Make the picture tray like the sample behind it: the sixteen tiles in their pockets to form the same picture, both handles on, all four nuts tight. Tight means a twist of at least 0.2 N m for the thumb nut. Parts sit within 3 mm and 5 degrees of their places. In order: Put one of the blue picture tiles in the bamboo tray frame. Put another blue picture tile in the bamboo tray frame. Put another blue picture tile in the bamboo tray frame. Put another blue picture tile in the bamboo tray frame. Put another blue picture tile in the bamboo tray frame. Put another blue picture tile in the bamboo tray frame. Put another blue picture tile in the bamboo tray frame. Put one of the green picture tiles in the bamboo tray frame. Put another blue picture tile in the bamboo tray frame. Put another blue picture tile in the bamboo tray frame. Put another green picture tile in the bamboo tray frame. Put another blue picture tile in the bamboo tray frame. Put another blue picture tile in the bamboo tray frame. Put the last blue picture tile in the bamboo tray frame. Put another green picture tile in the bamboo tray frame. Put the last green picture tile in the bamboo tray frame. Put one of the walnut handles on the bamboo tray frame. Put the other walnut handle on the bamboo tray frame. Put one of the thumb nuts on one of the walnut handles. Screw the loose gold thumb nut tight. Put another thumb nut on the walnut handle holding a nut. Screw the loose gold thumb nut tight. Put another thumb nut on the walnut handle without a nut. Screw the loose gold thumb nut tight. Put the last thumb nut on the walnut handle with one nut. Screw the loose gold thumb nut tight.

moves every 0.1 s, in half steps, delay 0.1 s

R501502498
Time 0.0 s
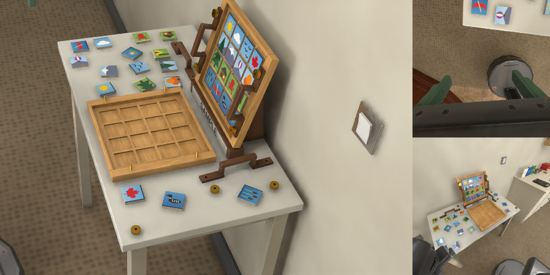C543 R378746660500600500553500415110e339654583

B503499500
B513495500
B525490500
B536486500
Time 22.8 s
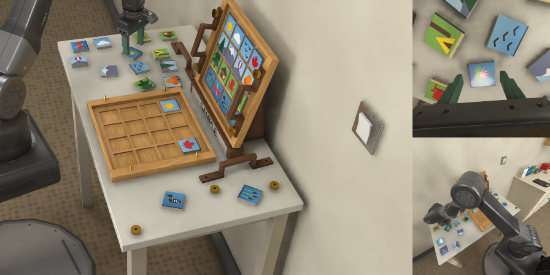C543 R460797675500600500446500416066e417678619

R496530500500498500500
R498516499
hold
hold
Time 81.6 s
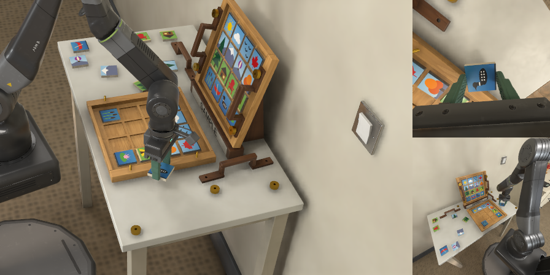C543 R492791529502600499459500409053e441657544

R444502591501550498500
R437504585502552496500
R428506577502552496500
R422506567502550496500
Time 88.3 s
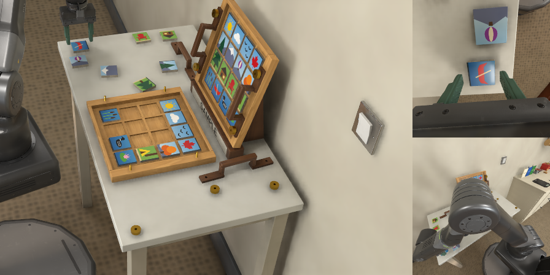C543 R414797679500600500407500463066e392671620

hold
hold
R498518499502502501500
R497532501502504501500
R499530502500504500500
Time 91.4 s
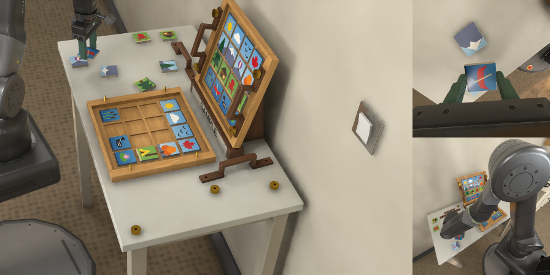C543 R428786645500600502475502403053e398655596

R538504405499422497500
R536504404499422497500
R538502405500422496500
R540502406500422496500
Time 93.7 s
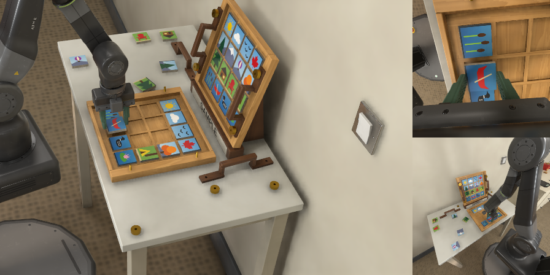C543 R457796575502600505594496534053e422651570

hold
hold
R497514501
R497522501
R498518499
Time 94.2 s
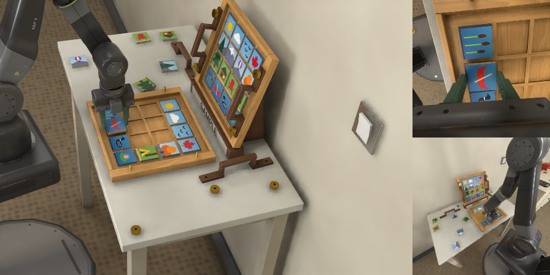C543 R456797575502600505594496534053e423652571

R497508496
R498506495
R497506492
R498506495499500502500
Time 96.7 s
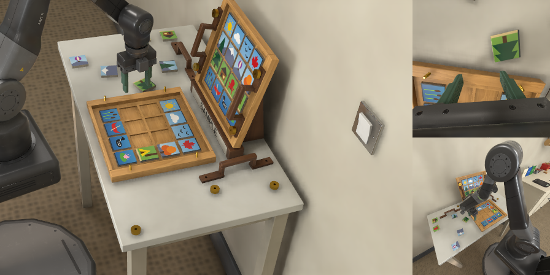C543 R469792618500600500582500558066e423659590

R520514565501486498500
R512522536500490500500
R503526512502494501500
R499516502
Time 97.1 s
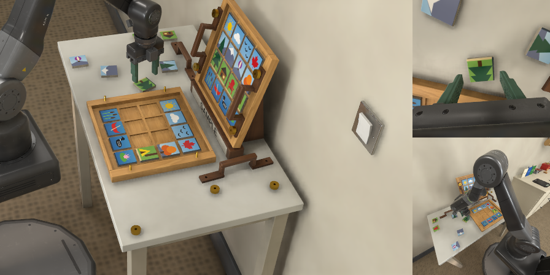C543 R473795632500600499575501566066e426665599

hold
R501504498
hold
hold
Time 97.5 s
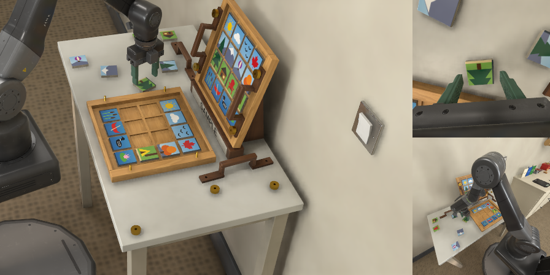C543 R474797633500600500574500567066e427666600

hold
R496520498
R495534497
R496528498
R499516497
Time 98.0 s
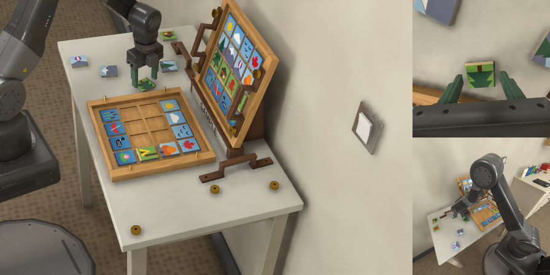C543 R473800633500600500574500567066e428668601

hold
R500504500
R500502500500502500477
hold
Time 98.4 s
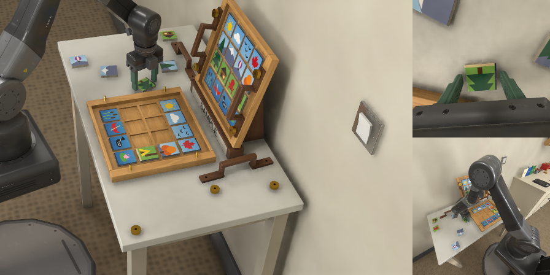C543 R473802633500600500574500567066e429669602

hold
R500504500
hold
hold
R498492499
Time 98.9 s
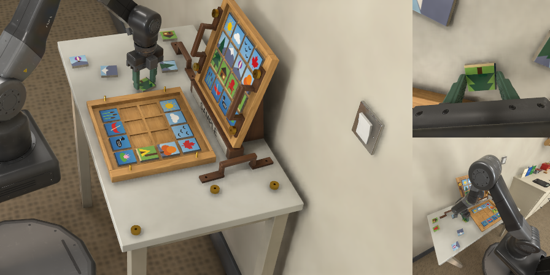C543 R473802633500600500575500566053e429669602

R499476497500498500500
R497456483500488500500
R494444466501476498500
R487448443501456498500
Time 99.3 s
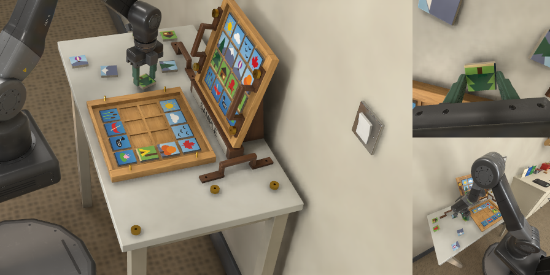C543 R473796631500600500572500569053e426665598

R484460426503440499500
R482478416503434499500
R480494411502430496500
R480508411502430496500
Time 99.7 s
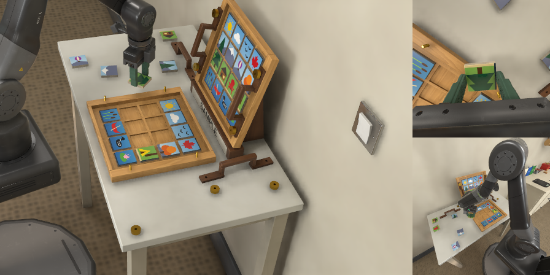C543 R470786616501600502538498592053e420656585

R483520414502432496500
R487534434502434496500
R491542454500440496500
R494538475499458497500
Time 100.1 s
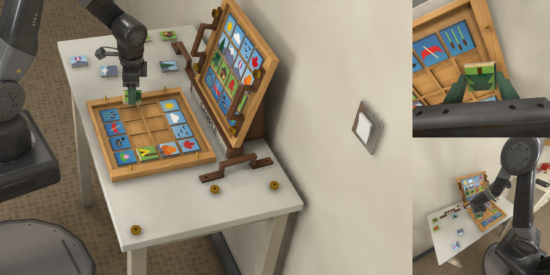C543 R466790598502600505486495599053e421653578

R497530492501476498500
R500518500
hold
R500502500500500500500
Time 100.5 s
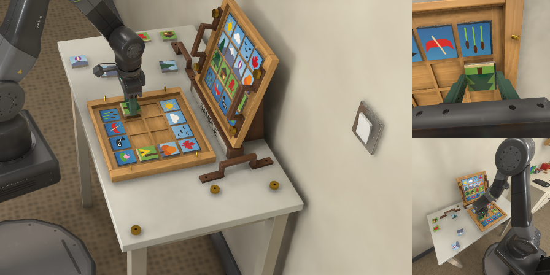C543 R466796595502600505465496594053e425655580

hold
hold
R498514499
R498522499
R499518497
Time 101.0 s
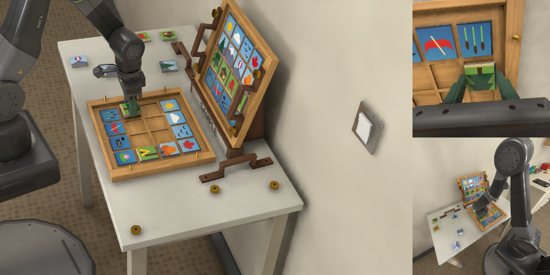C543 R466797595502600505465496594053e425656580

hold
R498506495
R496504494
R498506495497500501500
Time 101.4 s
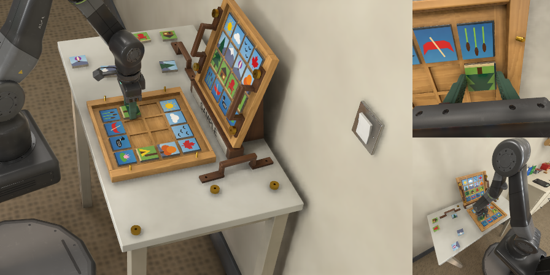C543 R465799595502600505465496594053e427657581

R499508497495500502500
R498508499494500504500
R500508500495500502515
R500506500497500501508
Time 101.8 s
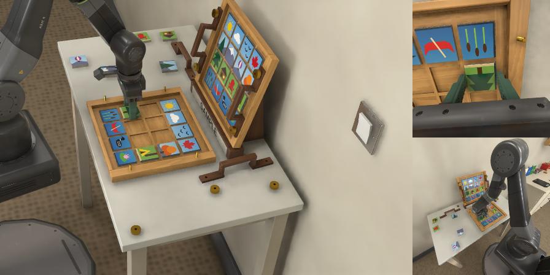C543 R465799594501600502466498594053e427657582

hold
hold
hold
hold
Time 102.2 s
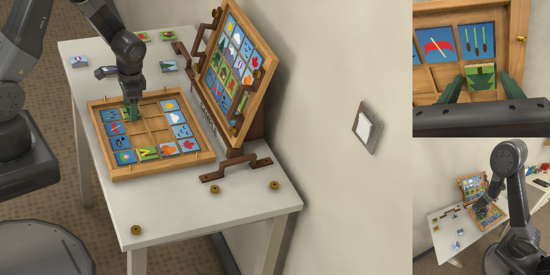C543 R465800594501600501466499594062e428658583

hold
hold
R499488502
R502470510500500500505
R514468540
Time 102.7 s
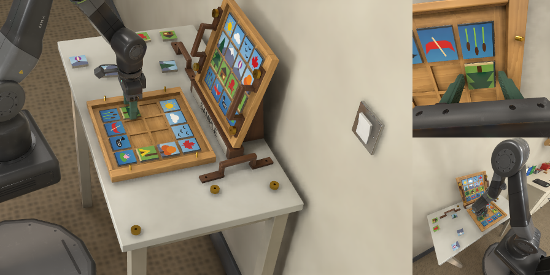C543 R466797595501600501466499594061e427657582

R528478571
R537490590500502500500
R539498600500504500500
R540504603500504500500
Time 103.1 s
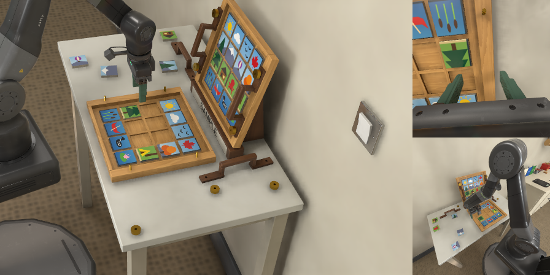C543 R472792611501600501466499594066e424657585

R539504600500504500500
R539504600500504500500
R538504602500504500500
R541504601500504500500
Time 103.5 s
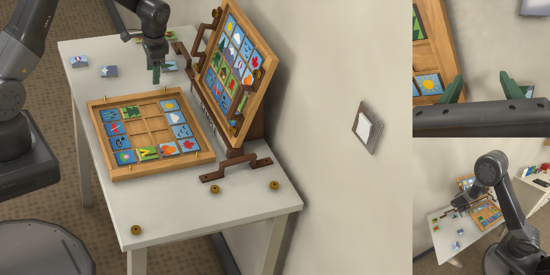C543 R481792634500600500469500595066e428665597

R540506598500504500500
R536510592502504501500
R529514578502504501500
R518520546
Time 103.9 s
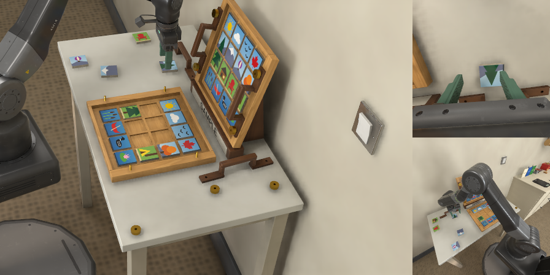C543 R489793656500600500472500596066e433676608

R507526519501502498500
R500518504
R500508500
hold
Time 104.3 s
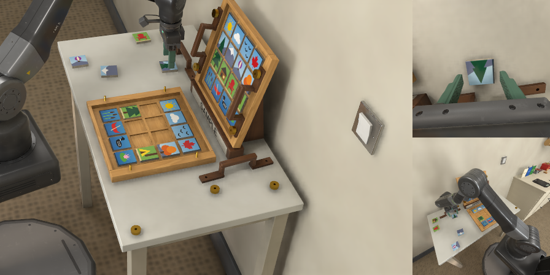C543 R491797660500600500474500596066e435682613

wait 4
R497502496
hold
hold
hold
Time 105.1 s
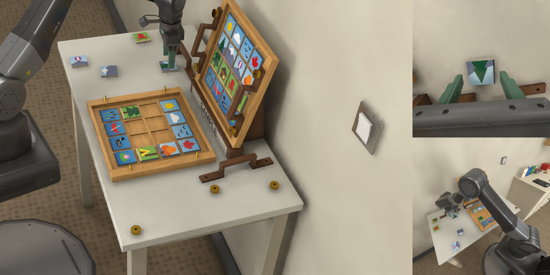C543 R491797660500600500474500596066e435681613

R498518499500498500500
R496532498
R496528498
R498516499
R499508497
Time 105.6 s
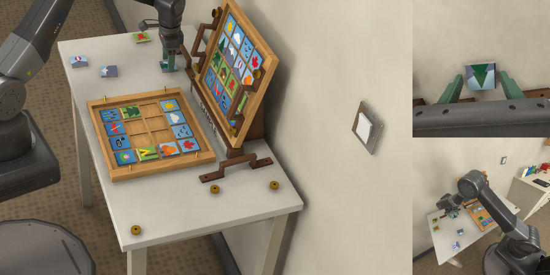C543 R490801660500600500473500596066e436684614

hold
hold
R500502500500500500477
R500504500
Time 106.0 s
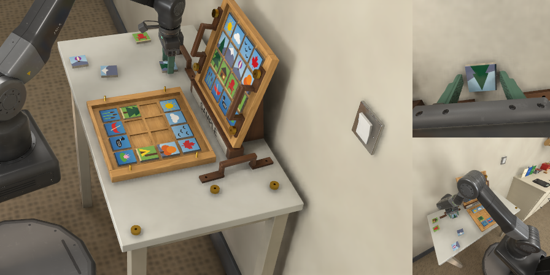C543 R490802660500600500473500596066e436684614

hold
hold
hold
hold
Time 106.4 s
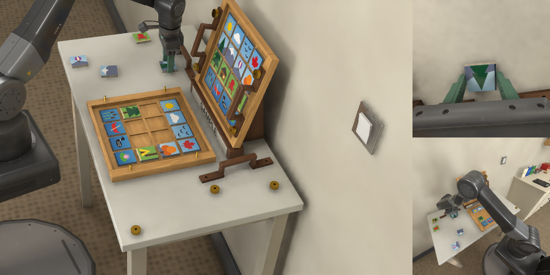C543 R491802660500600500473500596053e436684615

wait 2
R499486497
R494470493
R479458470
R464454445500498500500
R454464423503496499500
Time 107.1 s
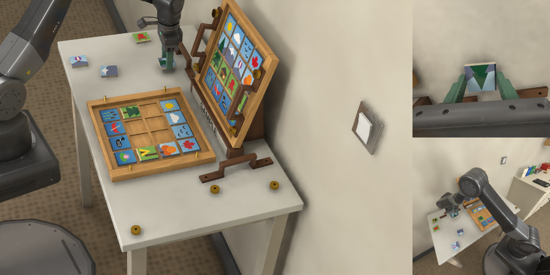C543 R489796657500600500473500596053e434679611

R452480411
R456492406502496501500
R462500402503496499500
R471504398501496498500
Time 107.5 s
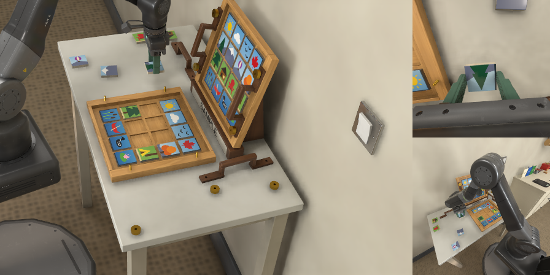C543 R479790639501600502470498595053e427666599

R481504396501496498500
R498504397
R512506400502496501500
R524512412503496499500
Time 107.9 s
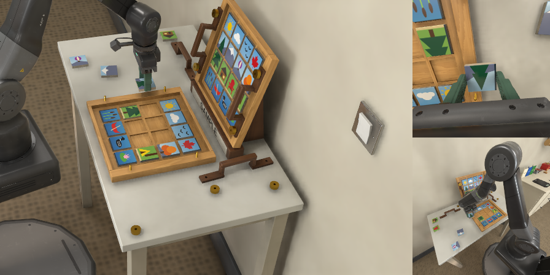C543 R475790616502600504468497595053e425658587

R529518430501498498500
R519526460
R509530486500498500500
R502520496
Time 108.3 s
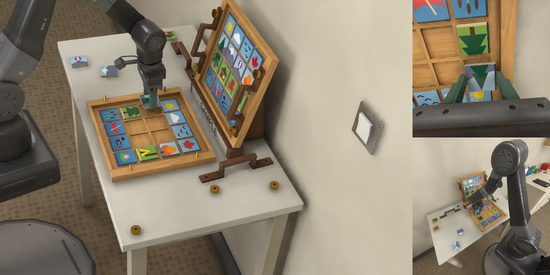C543 R480794601502600505466496594053e431658581

hold
hold
hold
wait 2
R499504502
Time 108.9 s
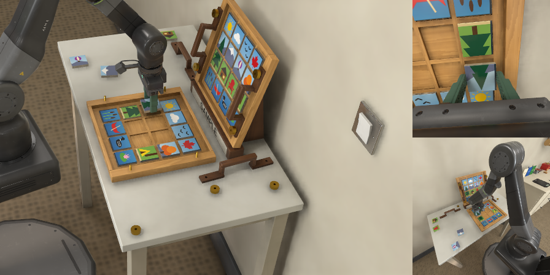C543 R480796600502600505465496594053e432659582

hold
hold
hold
R500514500
R500522500
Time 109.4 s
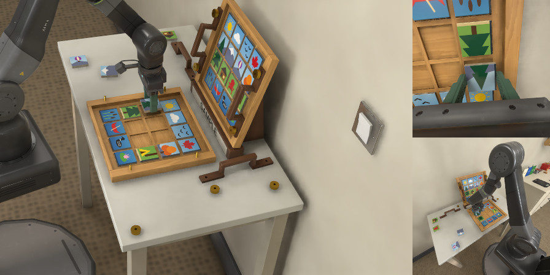C543 R480796601502600505465496594053e432660582

R498518499
R497508496
R496504494
R497504492
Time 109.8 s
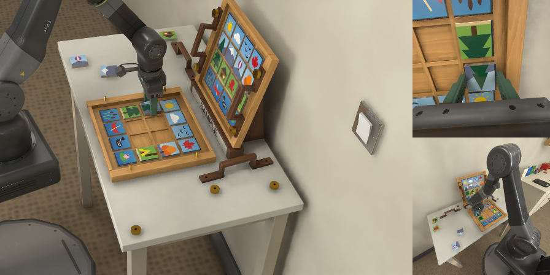C543 R480799600502600505465496594053e434661583

R498506495498500499500
R498508499496500500500
R500508500494500504500
R499508502494500504515
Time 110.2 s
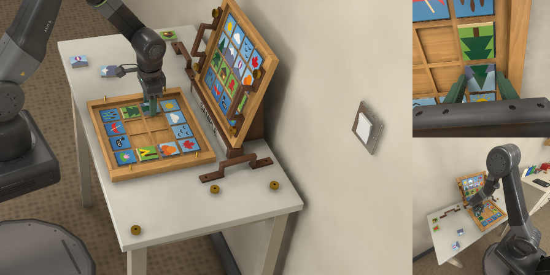C543 R480799600502600503465498594053e434661584

R499506502497500501508
hold
R500502500500500500500
hold
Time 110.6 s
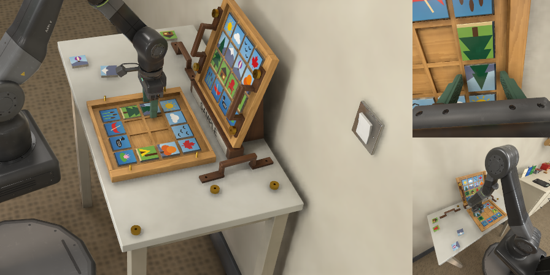C543 R480800600500600501465499594068e435662585

hold
hold
hold
hold
hold
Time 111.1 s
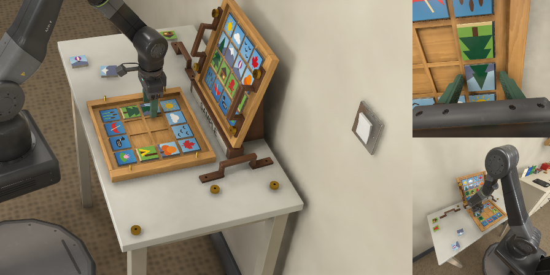C543 R480800600500600501465499594061e435662585

hold
hold
R500484500
R496468503500500500505
R482468520
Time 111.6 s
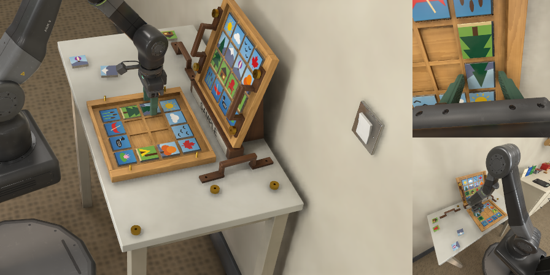C543 R480797600500600501465499594061e434661584

R465478541500502500500
R449490560500504500500
R442500572500506500500
R437504577500508500500
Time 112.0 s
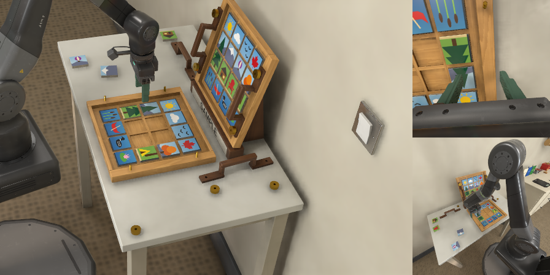C543 R471792611501600501467499594066e426658585

R436504578500508500500
R436504578499508502500
R436504578501506503500
R437504577502506501500
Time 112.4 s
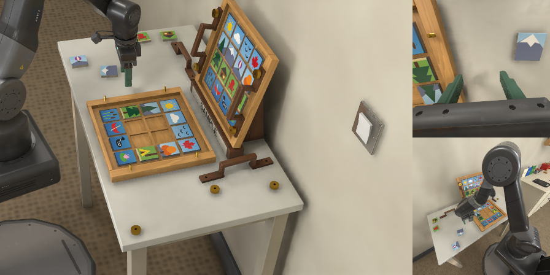C543 R457792628500600500473500596066e417658594

R438506575500508500500
R443508568500508500500
R454512556502506501500
R474520532
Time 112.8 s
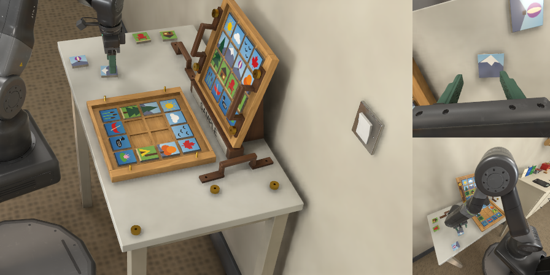C543 R444793644501600500478500598066e409660601

R490524511500502500500
R497516501
R501508498
R501504498
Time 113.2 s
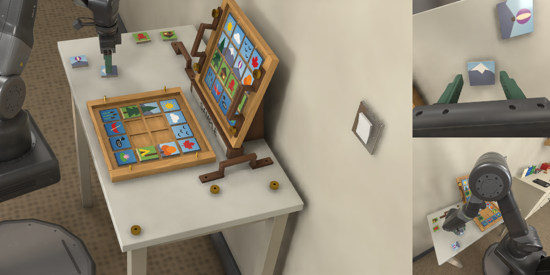C543 R442796647501600500479500598066e408663606

hold
hold
R503518499502502501500
R504532502501504503500
R504530502499504502500
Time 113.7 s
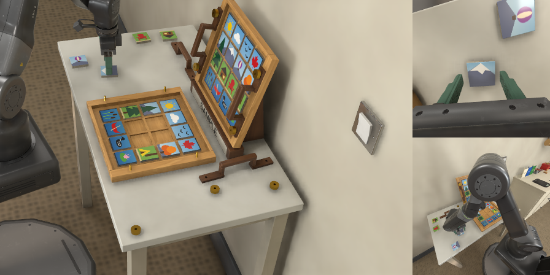C543 R442798647500600501480499598066e408663606

R502518501
hold
hold
R499504497500500500477
hold
